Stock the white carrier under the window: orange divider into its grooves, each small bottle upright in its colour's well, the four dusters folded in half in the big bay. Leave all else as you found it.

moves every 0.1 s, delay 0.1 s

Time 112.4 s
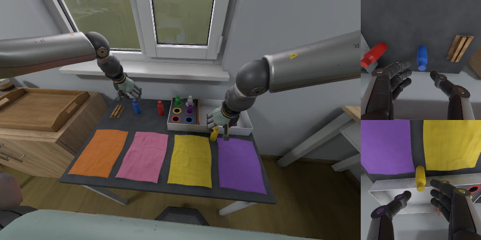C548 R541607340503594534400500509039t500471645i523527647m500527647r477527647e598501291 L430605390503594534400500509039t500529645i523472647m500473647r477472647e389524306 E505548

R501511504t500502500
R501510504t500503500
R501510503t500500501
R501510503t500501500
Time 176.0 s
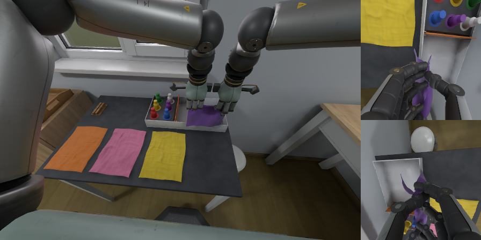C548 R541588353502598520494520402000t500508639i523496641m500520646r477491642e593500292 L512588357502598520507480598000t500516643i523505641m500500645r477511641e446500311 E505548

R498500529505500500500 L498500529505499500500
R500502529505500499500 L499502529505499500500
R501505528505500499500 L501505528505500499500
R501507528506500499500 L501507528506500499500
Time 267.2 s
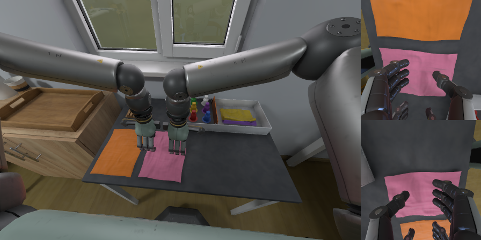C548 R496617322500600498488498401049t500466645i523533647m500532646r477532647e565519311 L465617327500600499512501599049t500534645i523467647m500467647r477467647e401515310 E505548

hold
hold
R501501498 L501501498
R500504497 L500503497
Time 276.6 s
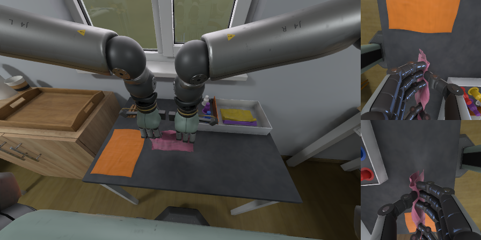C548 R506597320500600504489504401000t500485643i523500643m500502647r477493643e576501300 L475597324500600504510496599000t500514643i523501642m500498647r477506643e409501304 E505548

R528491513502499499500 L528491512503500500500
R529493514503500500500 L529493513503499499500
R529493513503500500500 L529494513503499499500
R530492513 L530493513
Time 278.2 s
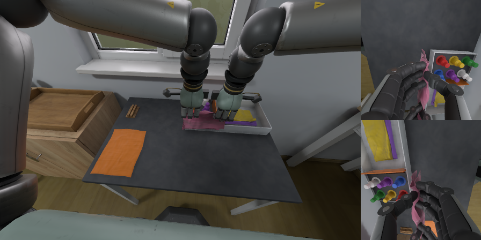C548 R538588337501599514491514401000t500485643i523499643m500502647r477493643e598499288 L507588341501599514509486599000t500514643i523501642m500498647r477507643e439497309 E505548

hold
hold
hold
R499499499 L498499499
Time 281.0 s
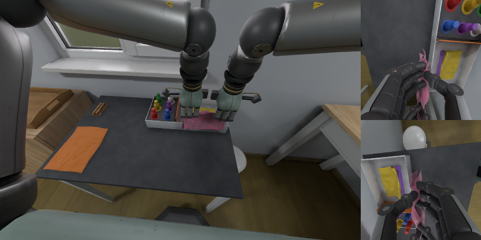C548 R538588337501599514491514401000t500485643i523499643m500502647r477493643e598499288 L507588341501599514509486599000t500514643i523501642m500498647r477507643e438497309 E505548

hold
hold
hold
hold
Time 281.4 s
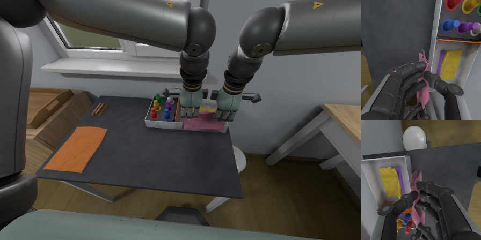C548 R538588337501599514491514401000t500485643i523499643m500502647r477493643e598499288 L507588341501599514509486599000t500514643i523501642m500498647r477507643e438497309 E505548

hold
hold
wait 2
R500499500 L500499500
R500499502 L500499502
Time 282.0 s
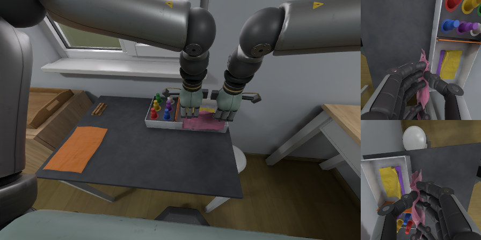C548 R538588337501599514491514401000t500485643i523499643m500502647r477493643e598499288 L507588341501599514509486599000t500514643i523501642m500498647r477507643e439497309 E505548

R500500504 L500500504
R500500506501500500500 L500500506501500500500
R500499508 L500499508
R501499510501500500500 L500499510501500500500
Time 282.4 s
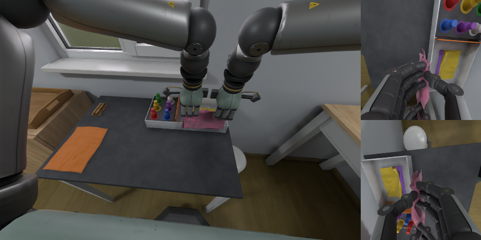C548 R538588339501599514491514401000t500485643i523499643m500502647r477493643e597500289 L507588344501599514509486599000t500514643i523501642m500498647r477507643e440497309 E505548

R501499513502500500500 L501499513502500500500
R502499516 L501500516
R502499518502500499500 L501500518502500499500
R502499521502500499500 L501499521502500499500r500503499
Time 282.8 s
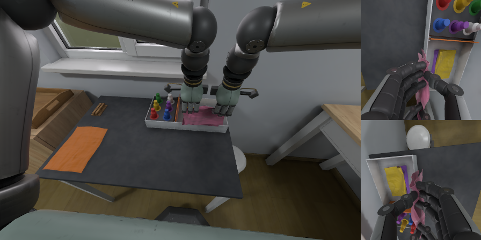C548 R539588346501599516491516402000t500485643i523499643m500502647r477492643e595501291 L507588350501599516509484598000t500514643i523501642m500498647r477507643e441498310 E505548

R502499522503501500500 L501499522503500500500
R502499523503501500500 L502499523503500500500
R503499523503500500500 L503499523
R503499523e489501507 L502499524503500499500
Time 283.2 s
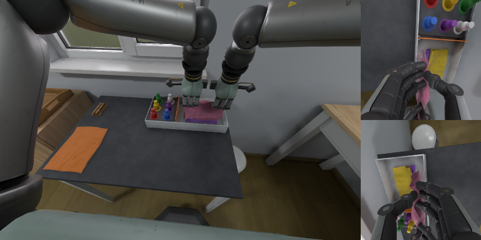C548 R540588356501598519491519402000t500485643i523499643m500502647r477492643e592502294 L509588360501598519509481598000t500514643i523501642m500498647r477507643e446500311 E505548

R502500523502500499500 L502500523
R501499523503500499500 L501500523503500500500
R502500523503500500500 L501501523503500500500
R503502523503500500500 L502501522503500499500
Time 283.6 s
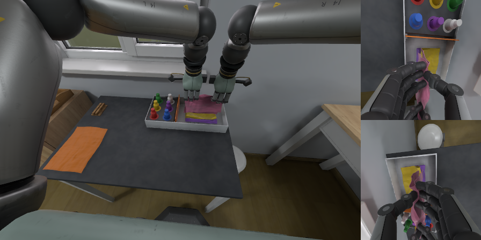C548 R541589367502597522491522403000t500485643i523499643m500502647r477492643e588503297 L510588371502597523509477597000t500514643i523501642m500498647r477507643e450503313 E505548

R503504522503500500500 L502504522503500499500
R502506522503501500500 L502506522503500500500
R502507522503501499500 L502507522503500500500
R502507521503500499500 L502507521503500499500e513510503
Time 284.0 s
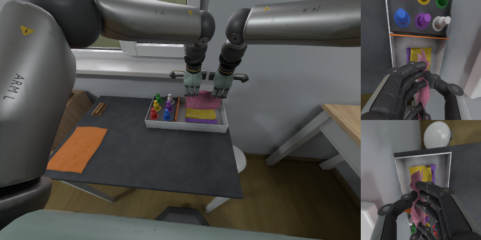C548 R542591377502597526490526404000t500485643i523499643m500502647r477492643e584506301 L511590382502596526509474596000t500514643i523501642m500498647r477507643e455507314 E505548

R501507520503500500500 L501507520503500499500e513508501
R501508519503500500500 L501507518503500500500e513510502
R501510516503499500500 L501510515e512512503
R501512512 L501513512502500500500e511512504
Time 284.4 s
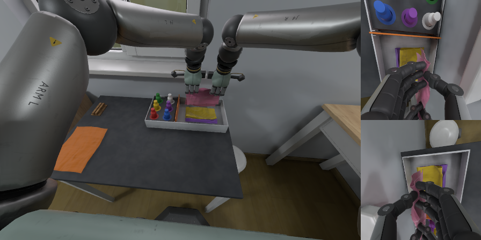C548 R542595387502596529491529405000t500485643i523499643m500502647r477492643e581510304 L511594391502595530509470595000t500514643i523501642m500498647r477507643e460511315 E505548

R501514508 L500514508501499499500e507512504
R501514506 L500515505e506514505
R500515503500499500500 L499515502500499500500e504516506
R500513502 L499513500e502515506
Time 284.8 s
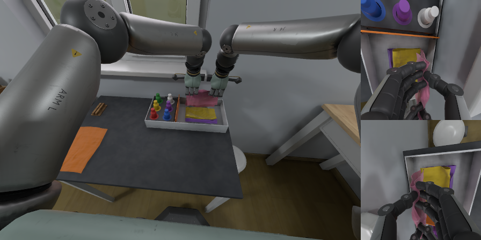C548 R543601391502595530492530405000t500485643i523499643m500502647r477492643e579514306 L512601394503595530508470595000t500514643i523501642m500498647r477508643e462515317 E505548

R500512499 L499512499e500513505
R499511497 L498510498e500512505
R499509496 L499509496
R499508496499500500500 L499508496499500500500
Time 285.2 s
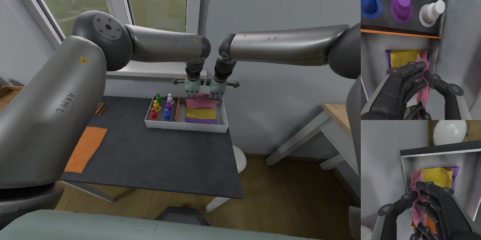C548 R543607391502595530492530405000t500485643i523499643m500502647r477492643e580517307 L512606394502595530508470595000t500514643i523501642m500498647r477508643e461519318 E505548

R499507496 L499507496
R500506496 L499506496
R500504497 L499505496
R499502497 L499503496
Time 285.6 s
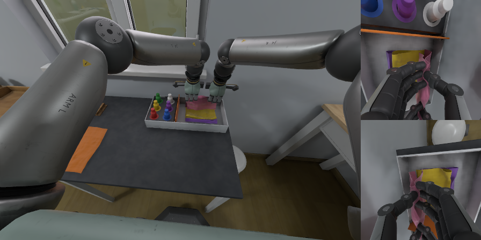C548 R543610389502596529492529405000t500485643i523499643m500502647r477492643e580518308 L512609393502596529508471595000t500514643i523501642m500498647r477508643e461520319 E505548

R499502497 L498502497
R500502498 L498502498
hold
R500499499
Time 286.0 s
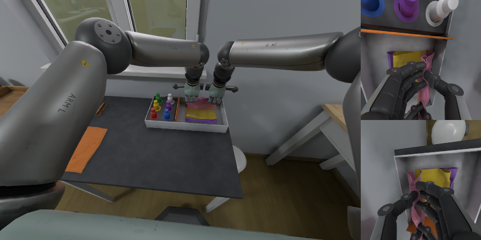C548 R543611389502596529492529405000t500485643i523499643m500502647r477492643e581519308 L512611392502596529508471595000t500514643i523501642m500498647r477508643e460521319 E505548

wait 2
R499499498 L499499498
R499500496499500500500 L499500497499499500500
R500501494 L499501495
R499502493499500500500 L498502492499500500500
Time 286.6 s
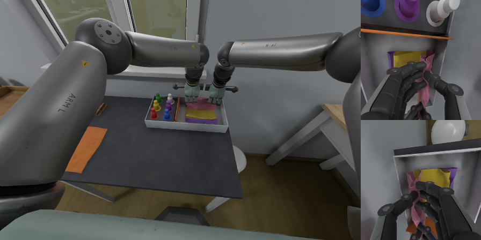C548 R543612388502596528493528404000t500485643i523499643m500502647r477492643e581519308 L512611392502596529507471596000t500514643i523501642m500498647r477508643e460521319 E505548

R499503491498500500500 L498503490498500500500
R498505488498500500500 L498504489498500500500
R498505488498500500500 L498506488498500500500
R499505488498500500500 L497506487497500500500
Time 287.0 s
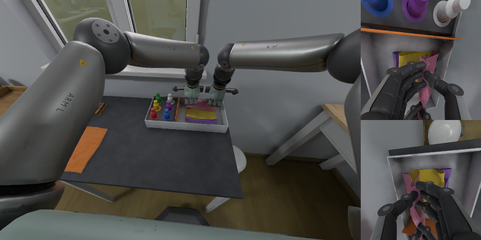C548 R542614384502597526493526404000t500485643i523499643m500502647r477492643e582519307 L511613388502596526507474596000t500514643i523501642m500498647r477508643e458521320 E505548

R499506488497500500500 L497506488497500500500
R499506488497500500500 L498506488498500500500
R499506488497500500500 L498506488498500500500
R499506488e499501501 L498505488497500500500
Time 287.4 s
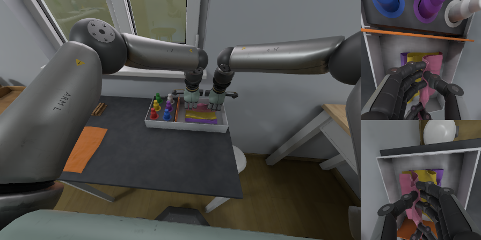C548 R542617379501598522493522403000t500485643i523499643m500502647r477492643e584520307 L511616383502597523507477597000t500514643i523501642m500498647r477508643e456521320 E505548

R499505488498501500500 L498505489497500500500
R499505488497501501500 L498506489498501501500
R498505488497501501500 L498506489498501501500
R498505488498501500500 L498505489497500500500
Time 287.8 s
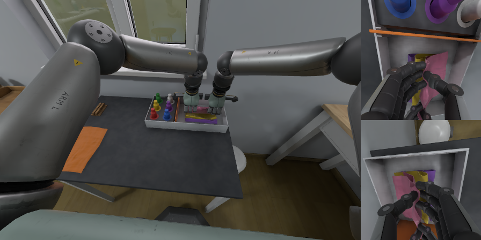C548 R542619375501598518492518402000t500485643i523499643m500502647r477492643e585520307 L510619379501598519509481598000t500514643i523501642m500498647r477508643e456522321 E505548

R499504489498501500500 L498504490
R499503491 L498503492499501500500
R499502494499500500500 L498502495499501500500
R500501496 L498501496
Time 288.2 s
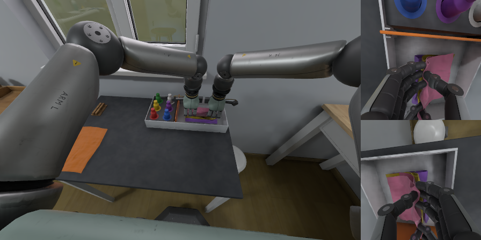C548 R541621371501599516491516402000t500485643i523499643m500502647r477492643e586521307 L510621375501599516509484598000t500514643i523501642m500498647r477508643e454522321 E505548

R500500498 L499500498
hold
hold
hold
R500496499 L499496498
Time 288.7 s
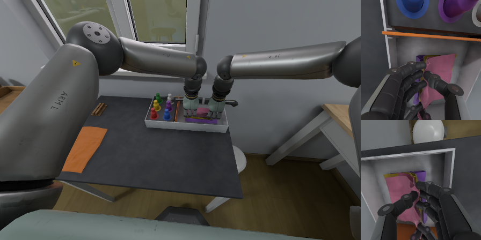C548 R541622370501599516491516402000t500485643i523499643m500502647r477492643e586521307 L510621375502599516509484598000t500514643i523501642m500498647r477508643e454522321 E505548

R500492498 L499493498
R500486496 L499487497499500500500
R500481495499500500500 L499481495
R500478495 L499477495
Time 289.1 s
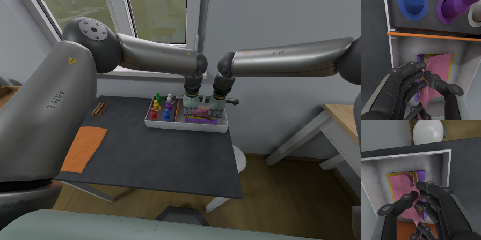C548 R541617369501599515491515402000t500485643i523499643m500502647r477492643e586518305 L510616373502599515509485598000t500514643i523501642m500498647r477508643e453519320 E505548

R500476495499501500500 L499476495499500500500
R500476497 L499476496
R500476498499500500500 L500476499e505486493
R500476500 L499477500e506488494
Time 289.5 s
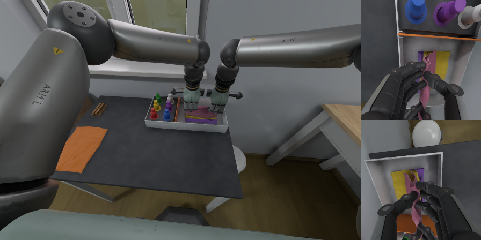C548 R541607368501599514490514401000t500485643i523499643m500502647r477492643e587513303 L510606373502599514510486599000t500514643i523501642m500498647r477508643e453513318 E505548

R500475501 L499476501
R499477501 L499477501
R499479501 L499479501e508490494
R500485500 L500485501e508490493
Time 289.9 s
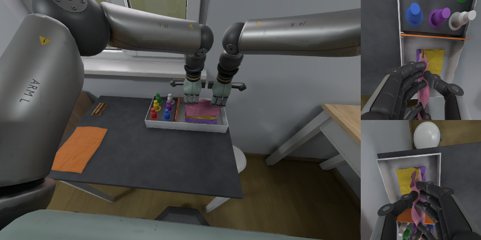C548 R541597369501599513491513401000t500485643i523499643m500502647r477492643e586508301 L510597373502599514510486599000t500514643i523501642m500498647r477508643e454508315 E505548

R500490500 L499491500e507493495
L499496499
hold
hold
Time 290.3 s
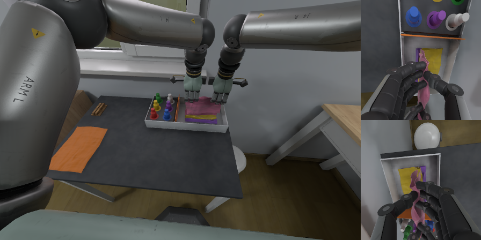C548 R541595369501599514491514401000t500485643i523499643m500502647r477492643e585507301 L510594374502599514510486599000t500514643i523501642m500498647r477508643e455506313 E505548

R500499499 L499499499
hold
hold
hold
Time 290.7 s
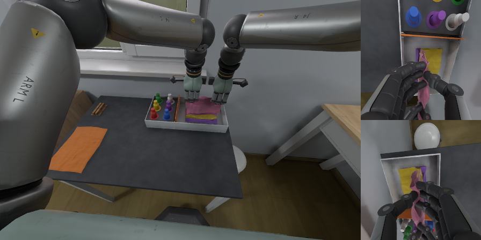C548 R541595369501599513491514401000t500485643i523499643m500502647r477492643e585507301 L510594374502599514510486599000t500514643i523501642m500498647r477508643e455506313 E505548

hold
hold
L499499499
hold
hold
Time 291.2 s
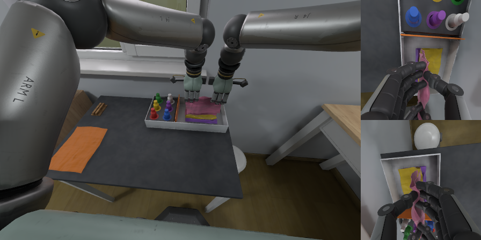C548 R541595369501599514491514401000t500485643i523499643m500502647r477492643e585507301 L510594374502599514510486599000t500514643i523501642m500498647r477508643e455506313 E505548

R500500500 L499500500
R500502501 L499502501
R499504501 L499504502
R499505502 L499505503e506503501
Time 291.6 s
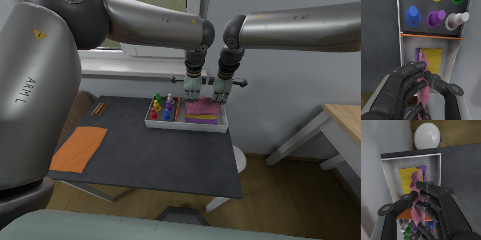C548 R541596370501599513491514401000t500485643i523499643m500502647r477492643e585508301 L510595375502599514510486599000t500514643i523501642m500498647r477508643e456506314 E505548

R500506504 L499506503
R500507504 L499507504
R500508504 L499509504
R500509504 L499509504
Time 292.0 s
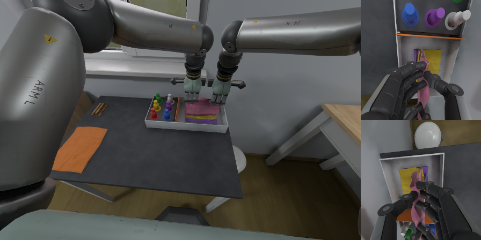C548 R542599372501599513491513401000t500485643i523499643m500502647r477492643e584510303 L510599377502599514510486599000t500514643i523501642m500498647r477508643e457508314 E505548

R500509504 L499508503
R500508503 L499508503
R500507503e494504504 L500509503
R500508503 L500509503e508506501
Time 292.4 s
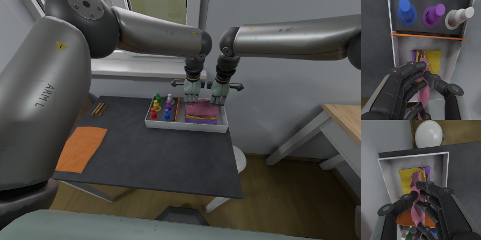C548 R542604374501599513491513401000t500485643i523499643m500502647r477492643e582512304 L511603379501599514510486599000t500514643i523501642m500498647r477508643e459511316 E505548

R500508504 L499508504e508506501
R501508503 L499507504
R500507503 L500507502
R500505502 L499505501
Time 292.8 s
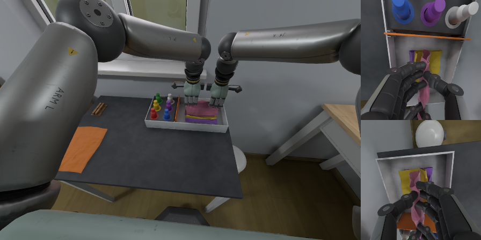C548 R542607376501599513491513401000t500485643i523499643m500502647r477492643e581514306 L511607380501599514510486599000t500514643i523501642m500498647r477508643e460513316 E505548

R500503501 L499503501
hold
hold
L499499499
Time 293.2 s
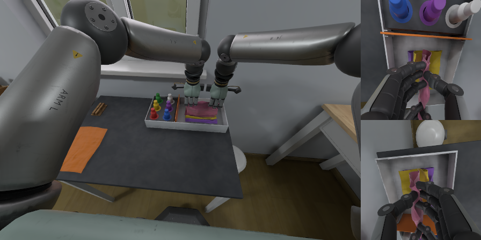C548 R542608377501599513491513401000t500485643i523499643m500502647r477492643e581515306 L511608381501599514510486599000t500514643i523501642m500498647r477508643e461514316 E505548

hold
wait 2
R500500499 L499500499
R500501499 L499501499
R500503500 L499503499
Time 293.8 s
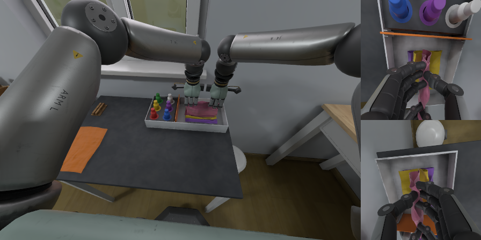C548 R542609377501599514491514401000t500485643i523499643m500502647r477492643e581515306 L511608381502599514510486599000t500514643i523501642m500498647r477508643e461514316 E505548

R500505500501500500500 L499505499501500500500e500509504
R499507500 L499507500e500511505
R499508501502500500500 L499508501501500500500e501512505
R500508504502501499500 L499508504502500500500
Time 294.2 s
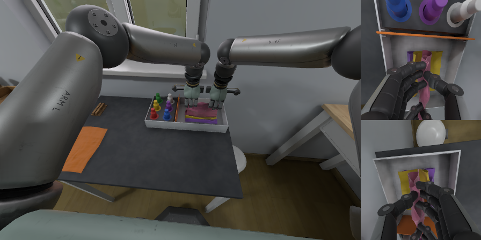C548 R542612378501599515491515402000t500485643i523499643m500502647r477492643e581517307 L511611382501599515510485598000t500514643i523501642m500498647r477508643e460517318 E505548

R501508506 L500508507
R500507508502501500500t500514493 L500507509502500500500
R501506509 L500507510502501499500
R501506509502501500500 L501506510502501499500
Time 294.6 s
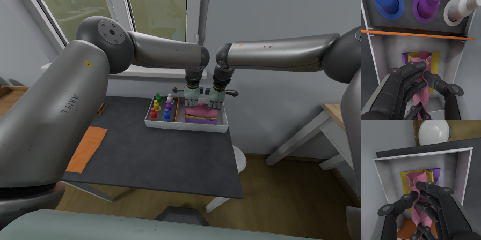C548 R542615381501599517489517402000t500485643i523499643m500502647r477492643e580520308 L511615386502598517510482598000t500514643i523501642m500498647r477508643e462521319 E505548

R500506509502501499500 L500506510502501500500e510508500
R500506509502501499500 L500506510502501500500e510508500
R501506509502501500500 L501506510502501499500e509508500
R501507508502502500500 L501507510502501499500
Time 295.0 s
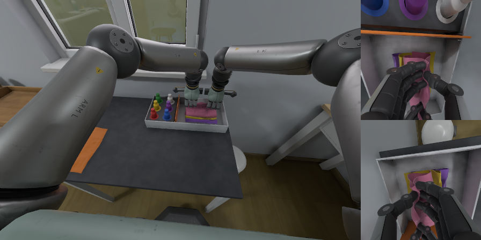C548 R543619386502598520488520403000t500485643i523499643m500502647r477492643e577523310 L512618391502598520512480597000t500514643i523501642m500498647r477508643e465523319 E505548

R501507508502502500500 L500507510502502500500
R500507509502501500500e494515506 L500507509502502500500
R500507509502501500500e495516506 L500506510
R501507508502501499500e494514505 L500507510502501499500
